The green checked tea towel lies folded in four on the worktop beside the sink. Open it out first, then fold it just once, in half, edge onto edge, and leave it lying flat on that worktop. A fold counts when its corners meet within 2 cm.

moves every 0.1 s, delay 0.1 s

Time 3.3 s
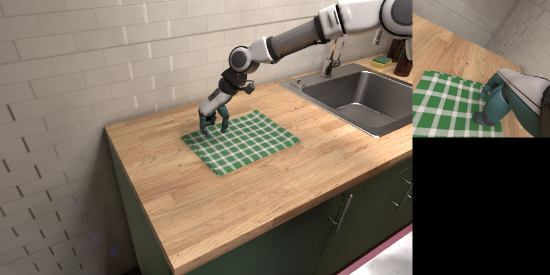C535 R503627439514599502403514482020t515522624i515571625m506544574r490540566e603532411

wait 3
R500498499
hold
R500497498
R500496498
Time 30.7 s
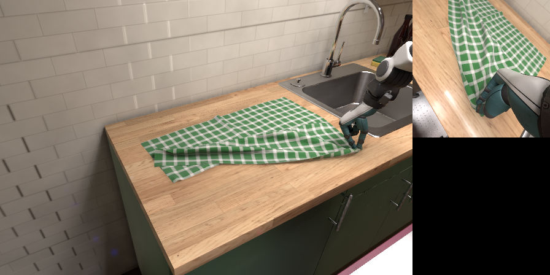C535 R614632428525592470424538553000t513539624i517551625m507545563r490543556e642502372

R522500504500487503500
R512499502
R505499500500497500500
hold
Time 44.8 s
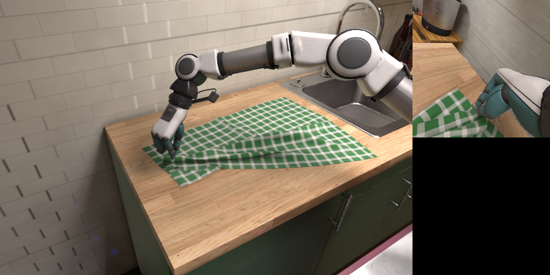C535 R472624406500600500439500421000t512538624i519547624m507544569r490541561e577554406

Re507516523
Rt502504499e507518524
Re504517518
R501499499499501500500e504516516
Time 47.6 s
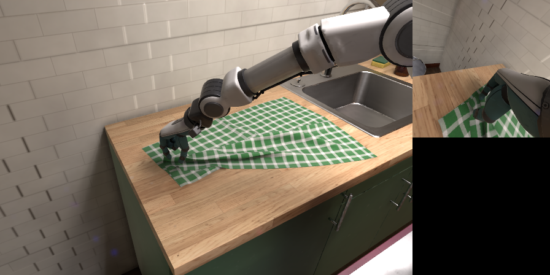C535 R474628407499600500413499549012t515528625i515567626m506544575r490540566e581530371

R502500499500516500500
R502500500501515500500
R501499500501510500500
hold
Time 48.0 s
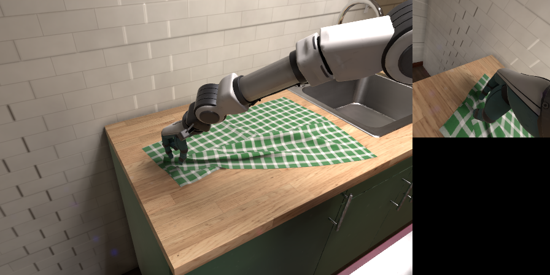C535 R475628407499600501426499567012t515528625i515567626m506544575r490540566e577532359

hold
hold
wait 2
R501506497
R502514496
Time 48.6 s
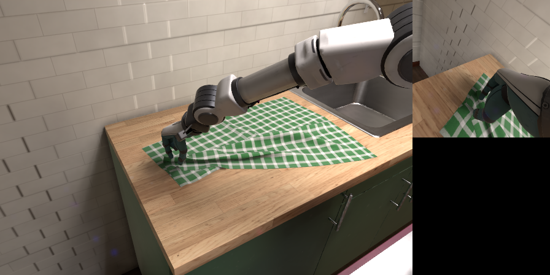C535 R475628408499600501427498568012t515528625i515567626m506544575r490540566e576533357

R502516497
R501513499
R501507499
hold
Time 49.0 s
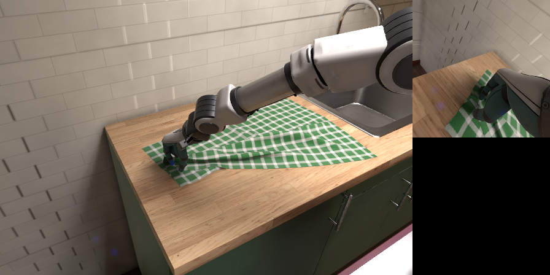C535 R475634407499600501427499568012t515528625i515567626m506544575r490540566e574535356

Ri500499500
hold
Rt500505500i500494500
hold
Rt500505500i501493500
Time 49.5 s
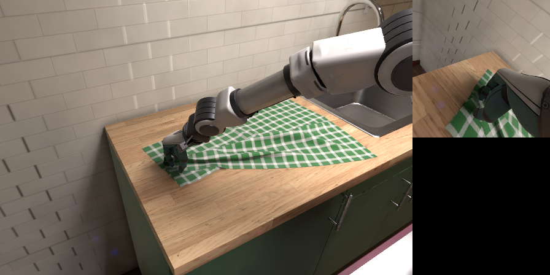C535 R475635406499600501427498568009t515530625i515565626m506544574r490540566e574535356

Rt500505500i501492500
R501500500t500505500i501492500
Rt500505500i501492499
Rt500506500i501491499
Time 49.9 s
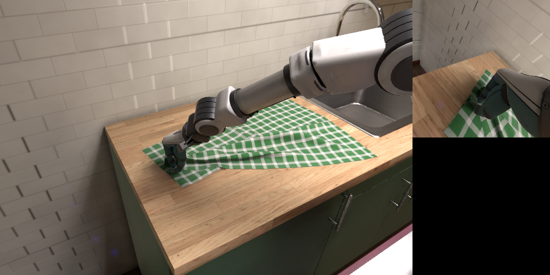C535 R475634407498600501427498568000t515536625i516558627m506544574r490540566e574535356

Rt499506499i501492498
Rt500507500
Rt500507499i501498499
Rt500509497i501492497m500500499r500500499
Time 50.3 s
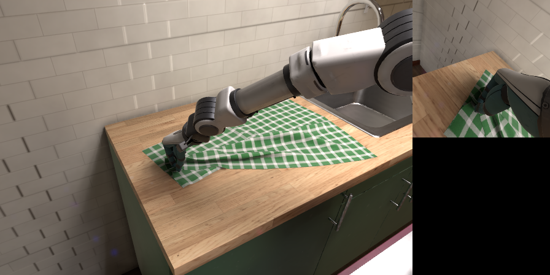C535 R475635407499600501427498568000t515538626i516554626m506544574r490540566e574536356

Rt501516494i503484495m500500497r500500497
Rt502520492i504479492
Rm500500497r500500497
R501499499t501522492i503481492m500500497r500500497
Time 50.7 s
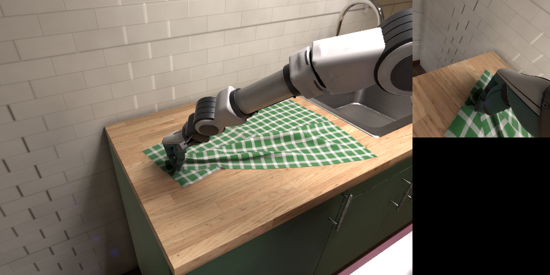C535 R475635407499600501427498568000t516539626i516552626m506544572r490540564e574536356

R502493499m500500497
R502487497m500500497r500500497
R502479492m500500497r500501497
R503475487m500500497
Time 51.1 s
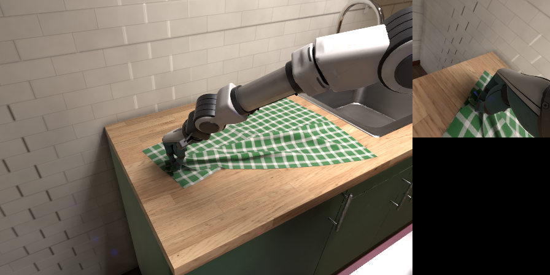C535 R475632406499600501427499568000t516539626i518552626m506544568r490541560e575534356

R503477486m500500497r500501497e511489498
R503482489m500500497e509491502
R502490494r500501498
Rm500501498
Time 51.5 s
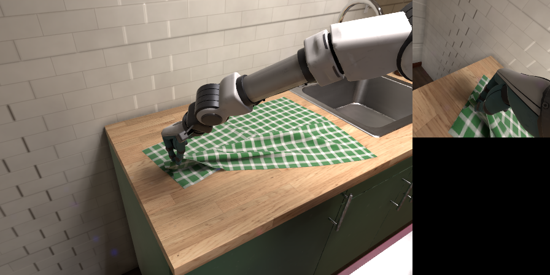C535 R476624401499600501427498568000t516539626i519552626m506544564r490542557e579530354

R501498499r500501499
hold
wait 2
Re501499510
Re503498518
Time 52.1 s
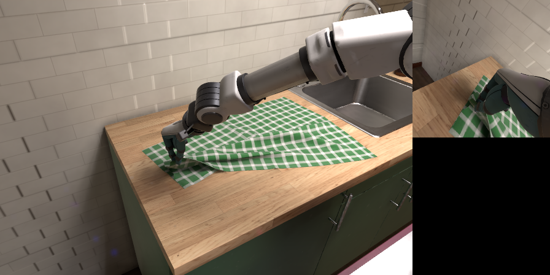C535 R476623401499600501427499568000t516539626i519552626m506545563r490543556e580529354

Re504498522
Re504498522
Re504499523
Re504500525
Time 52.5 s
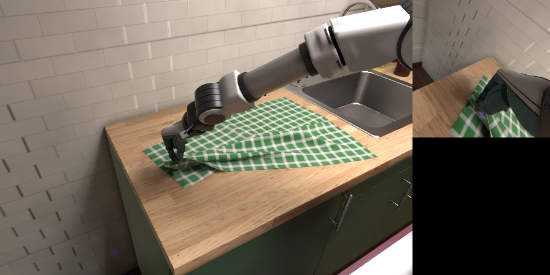C535 R476623401499600501427499568000t516539626i519552626m506545563r490543556e581528362

R501499499e504501526
Re504502526
Re504503527
Re504505527
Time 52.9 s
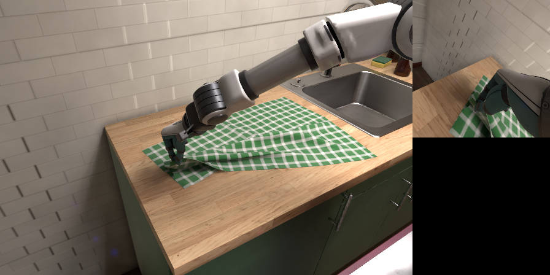C535 R476623401499600501427498568000t516539626i519552626m506545563r490543556e583528372

R501495498e504504523
R503487491499501500500e506498510
R506479482499503499500e508492496
R509470471500505499500e510487485
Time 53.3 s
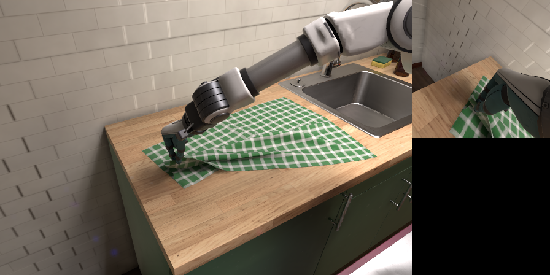C535 R476622400499600501427499569000t516539626i519552626m506545563r490543556e586529380

R510469461500506499500
R513477450499506500500
R514490446499506500500
R515501445500506500500
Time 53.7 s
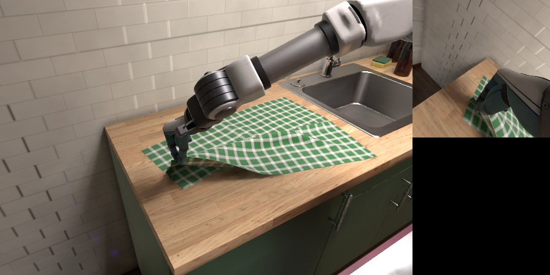C535 R480611384500600500433500574000t516539626i519552626m506545563r490543556e590523372

R515509445500506499500
R513516453500506499500
R512522459500505500500
R511527464500503500500
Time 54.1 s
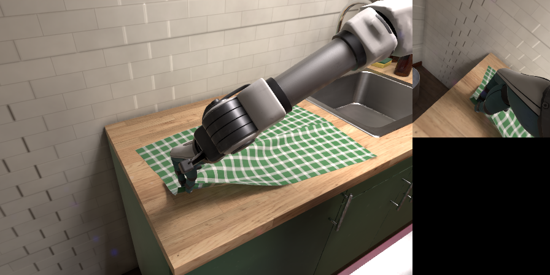C535 R486614363500600500439500580000t516539626i519552626m506545563r490543556e590521361

R511529466500503500500e488509486
R511528470
R510525472500502500500
R509518477
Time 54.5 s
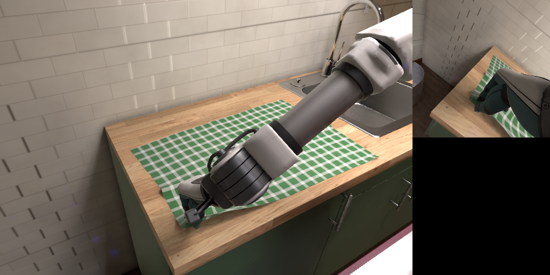C535 R490627349500600500443500582000t516539626i519552626m506545563r490543556e585524355

R507511483e494505497
R505504490e496503502
hold
hold
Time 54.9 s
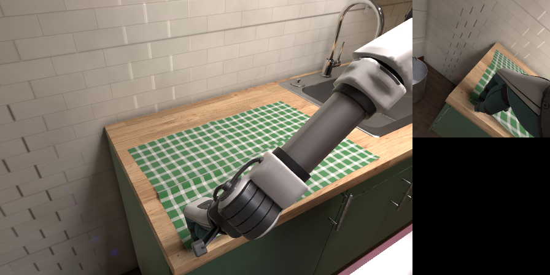C535 R493632342500600500444500583000t516539626i519552626m506545563r490543556e583526352

hold
hold
R501501500
R501504500
hold
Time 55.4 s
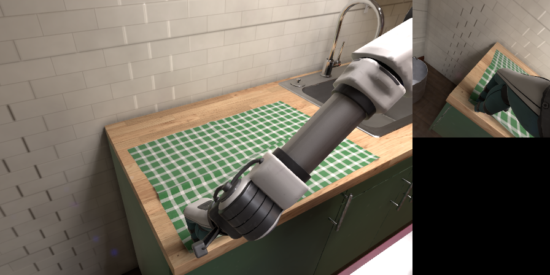C535 R493633342500600500444500583000t516539626i519552626m506545563r490543556e583526352

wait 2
Rt501519492i501484493m500500501r500500501
Rt500509496i499494497m500499505r500499504
Rt500497498i498506499m500499509r500497507
Rt500493499i498510500m500501507r500499506
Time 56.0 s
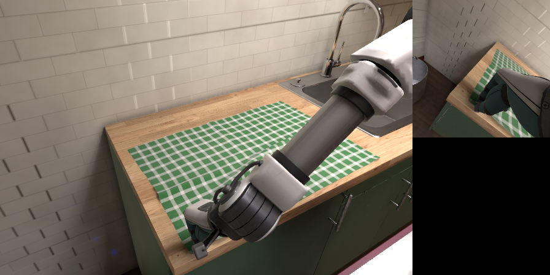C535 R493634342500600500444500583000t515539625i518552626m506545564r490543557e583527352

Rt501492500i498510500m500500503r500499506
Rt500494500m500500502r500500504
Rt500498500i499502500m500500502
Rm500500502
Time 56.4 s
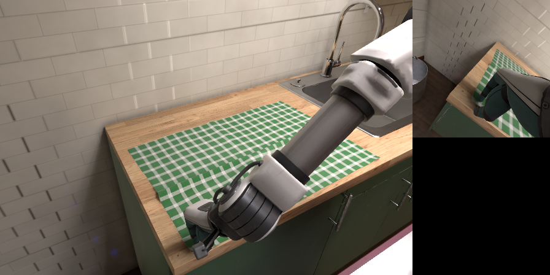C535 R493634342500600500444500583007t515532624i515562625m506544571r490540565e583527352

hold
Rm500499501
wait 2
R502498491t500491500i500509500e497502502
R503495483e497503503
R504483482e503497499
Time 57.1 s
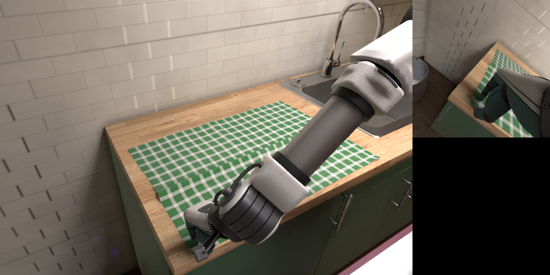C535 R493634339500600500444500583012t515527624i515566625m506544574r490541566e582527353

R503471488500499500500e511490496
R502467494500493499500
R500470500500488499500
R500477504499484499500
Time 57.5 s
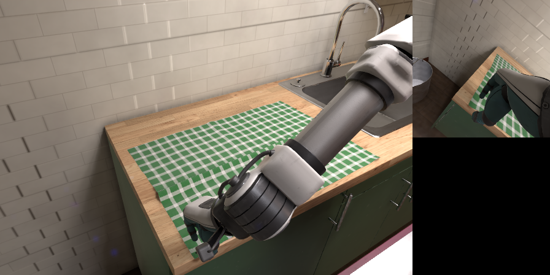C535 R494623336501600500439501579020t515523624i515571625m506544574r490541566e586524352

R500481504499482499500
R499484505499482498500
R499485505499482498500
R499485505499482499500
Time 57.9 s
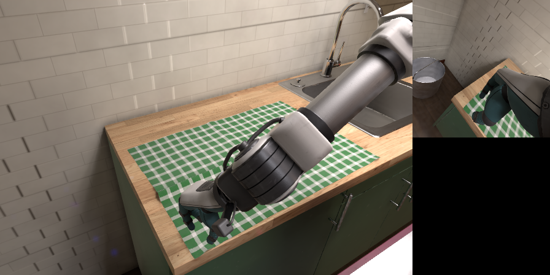C535 R493616338503600499421503562020t515523624i515571625m506544574r490541566e592519358

R500485505499482499500
R500485504499482498500
R499485505499482498500
R499485505498482499500
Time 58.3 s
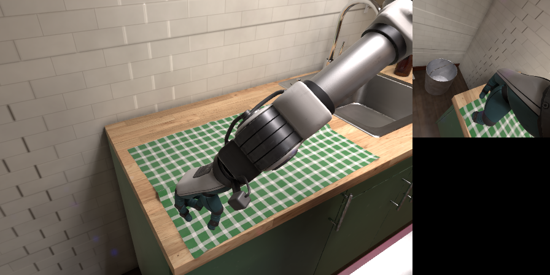C535 R493610340506600499408506539020t515523624i515571625m506544574r490541566e597517364

R499486505498482499500
R500487504499483499500
R500488504499486499500
R500492502499491499500
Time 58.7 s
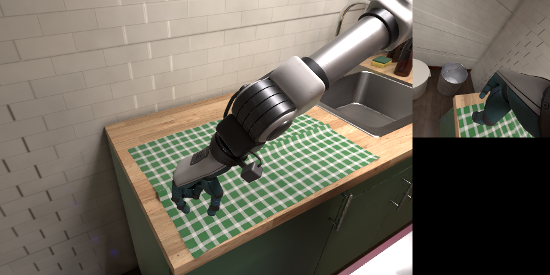C535 R492605342508600499401508515020t515523624i515571625m506544574r490541566e599516372

hold
hold
R501498499
R501499499500499500500
R501504499500494501500
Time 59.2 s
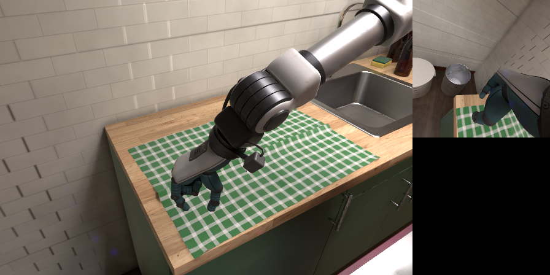C535 R492604342509600499401509510020t515523624i515571625m506544574r490541566e600517375

R500510499500488501500
R500514499500485501500
R500515498499483501500e492513525
R501515499499483502500e492515528
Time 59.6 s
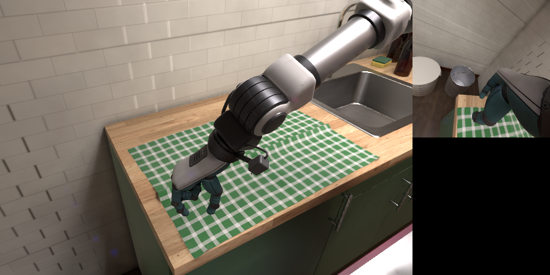C535 R492608342508600500400508496020t515523624i515571625m506544574r490541566e598519379

R500515500499483502500
R500514498500483502500
R500515498499482502500
R501515498499482501500
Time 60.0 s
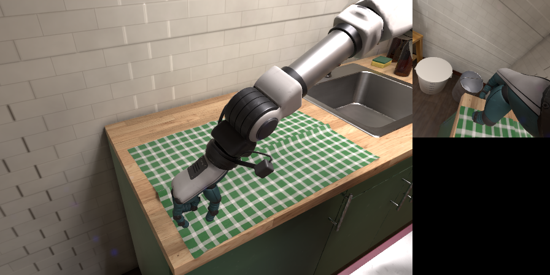C535 R492614342505600501404505471020t515523624i515571625m506544574r490541566e595526390

R500515500499483501500
R500514498499483502500
R500515499499483502500
R500516499499483502500
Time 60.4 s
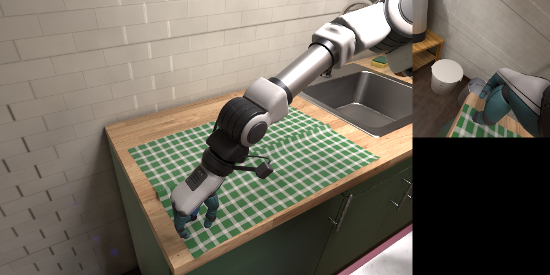C535 R491621342503600501415503448020t515523624i515571625m506544574r490541566e590536402

R500519499499484501500
R501521499500489501500
R501523499500493500500
R501519498
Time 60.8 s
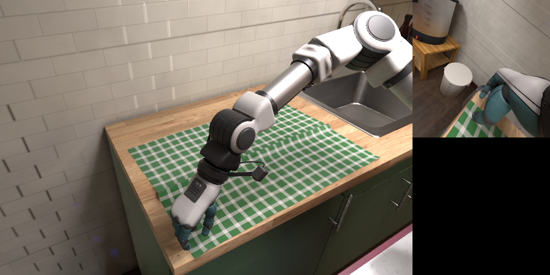C535 R491629342500600500428501431020t515523624i515571625m506544574r490541566e585549412

R500513499
R501506499
hold
hold
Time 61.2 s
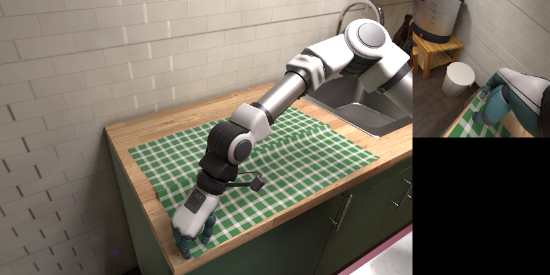C535 R491635341501600500430501429020t515522624i515571625m506544574r490541566e583552412

hold
Rt500505500i500495500
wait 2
Rt500504500i500494500
Rt500504500i500494500
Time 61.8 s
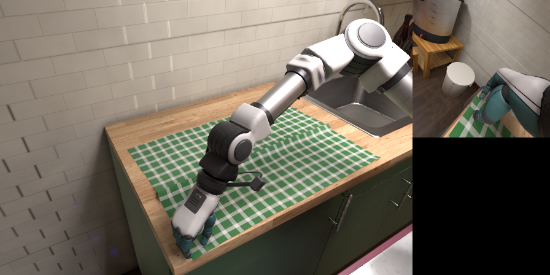C535 R491635341500600500430500429015t515526624i515569626m506543574r490541566e583552412

Rt500504500i500494500
Rt500504500i501492499
Rt500504500i501492499
Rt500504500i501492499
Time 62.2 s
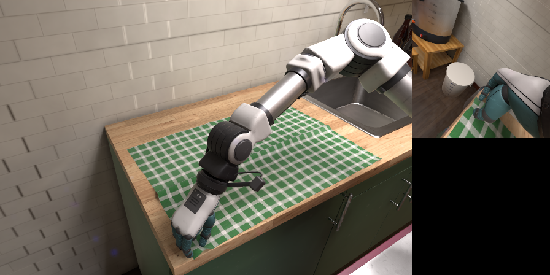C535 R491635341500600500430500429009t515530624i515565626m506543574r490541566e583552413

Rt500504500i501494500
Rt500505500i500496500
Rt500505500i500495500
Rt500506500i500495500
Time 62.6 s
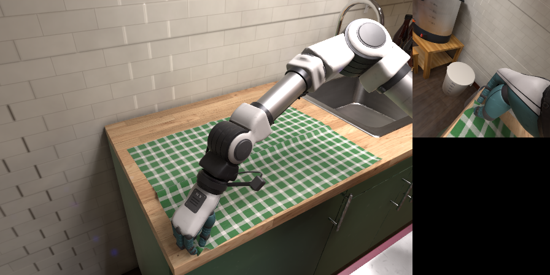C535 R491635341501600500429501429002t515533625i516557626m506543574r490541566e583552412

Rt500506500i501495500
Rt500506500i501494499
Rt500504499i501496499
Rt501512496i502489496m500500499r500500499
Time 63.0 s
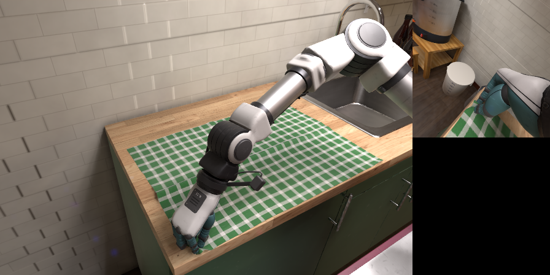C535 R491635341501600500429501429000t515536626i517553626m506543574r490541566e583552412

Rt502518493i503483493m500500497r500500497
Rt502521492i503480491
Rm500500497r500500497
Rm500500497r500500497
Rm500500497
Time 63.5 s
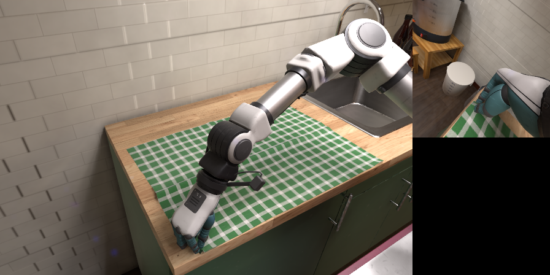C535 R491635341501600500429501429000t516538625i518552626m506543571r490541563e583552412

R501498500m500500497r500500497e500503503
R501493500m500500497r500501497e502502504
R501486503m500500497
R502480509m500500497r500501498
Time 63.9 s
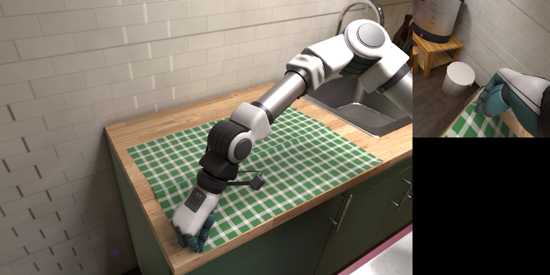C535 R491634342501600500429501429000t516538625i518552626m506544567r490541559e584552413

R503480513r500501498
R503483512m500501498
R502488507r500501499
R501493503m500501499
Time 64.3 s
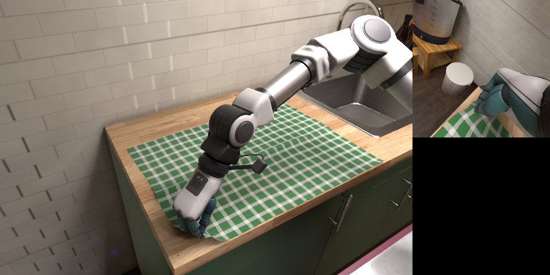C535 R492627346501600500429501429000t516538625i518552626m506544564r490542556e587551416

hold
hold
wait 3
R500500499
hold
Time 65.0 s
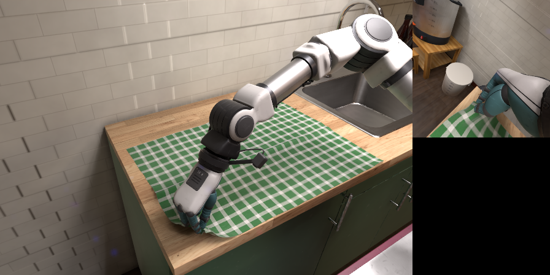C535 R492626347501600500429501429000t516538625i518552626m506545563r490543556e588550416

hold
hold
R505492507
R511485517500499500500
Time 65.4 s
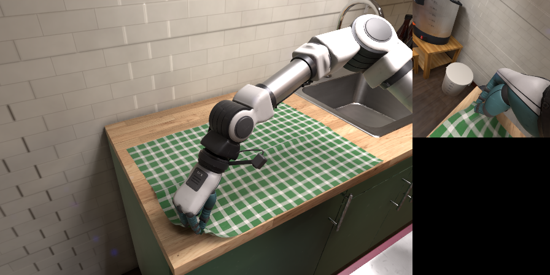C535 R492626347501600500429501429000t516538625i518552626m506545563r490543556e588551416

R517476528500498500500
R521471535500498500500
R524469540500498500500
R524471541500498500500e535501526
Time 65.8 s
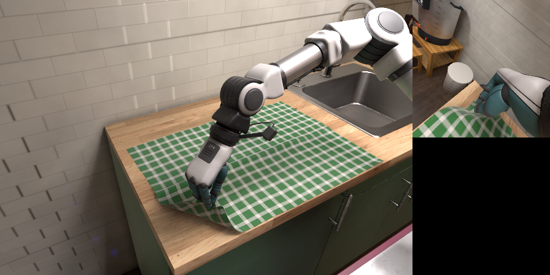C535 R499616360500600500431500428000t516538625i518552626m506545563r490543556e597548423

R525474544500498500500e536505526
R526479545500498500500
R527484546500497500500
R528489548
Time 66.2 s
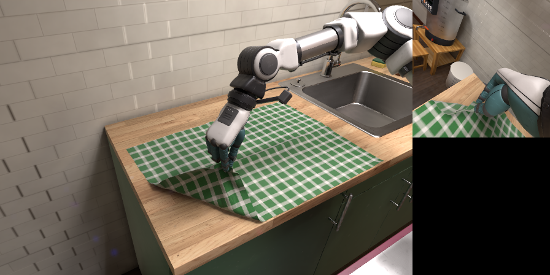C535 R509607378499600500433500426000t516538625i518552626m506545563r490543556e612549433

R528493549500498499500
R528496548500497499500e532515520
R527501547e530519520
R528506548500498499500
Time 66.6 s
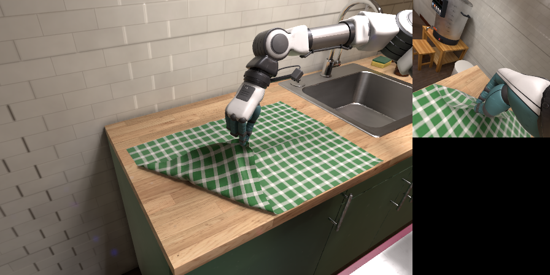C535 R521605399500600500436500423000t516538625i518552626m506545563r490543556e627553442

R526512546500498499500
R525518545500497500500
R524524542
R524527541501498499500e523525513
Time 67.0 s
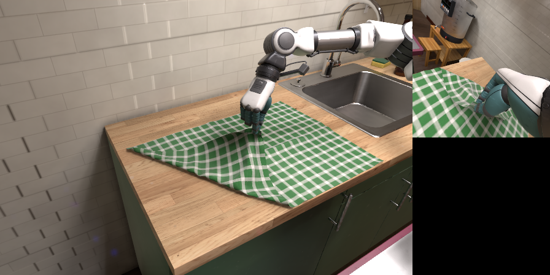C535 R532611418499600499439499421000t516538625i518552626m506545563r490543556e640561449

R524529541501498499500
R524528539
R529527537501501499500
R535524534502503499500
